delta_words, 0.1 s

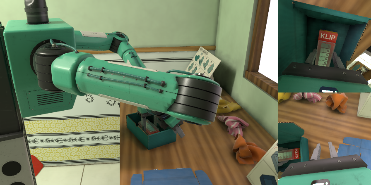R 154 545 898, 48 84 24, 46 -1 -89, 28. L 44 628 1092, 1 100 0, -89 1 -46, 54. Base. Camera 674, -1 38 93, 100 1 0

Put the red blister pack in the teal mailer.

R right 0 L down 2 tipaway 0 close 7 B500500500
